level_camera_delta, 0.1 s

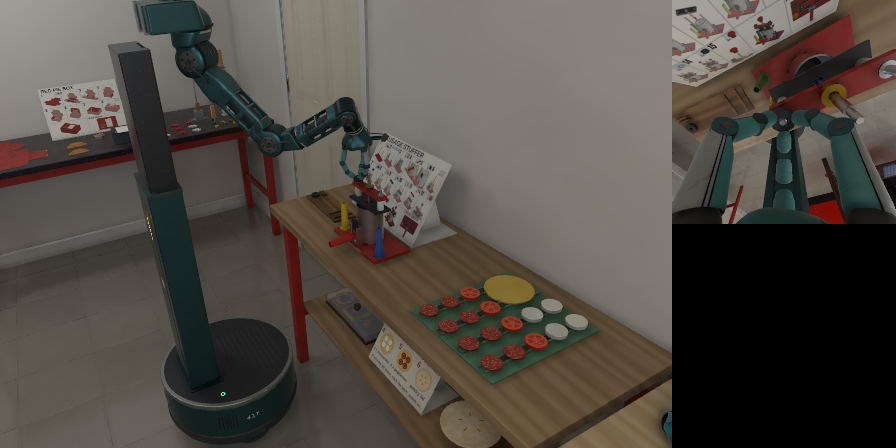R 39 675 1646, 0 100 0, -47 0 -88, 22, tips 0 -19 152, 17 10 152, -16 9 152. Base. Camera 906, -2 46 89, 100 5 0

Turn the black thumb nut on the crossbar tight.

R501505502500554500501t500500500i500500500m499500501 B500500500
